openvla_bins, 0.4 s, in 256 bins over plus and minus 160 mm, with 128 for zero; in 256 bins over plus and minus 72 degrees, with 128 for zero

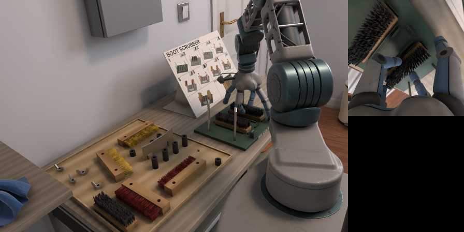R 287 -35 1139, 13 84 52, 66 -47 59, 34, tips 0 -28 157, 97 0 156, 0 25 157, -97 0 156. Base. Camera 584, -8 -88 -47

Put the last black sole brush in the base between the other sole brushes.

128 126 127 128 128 128 67 128 128 128 144 128 118 128 130 128 115 128 121 128 128 128
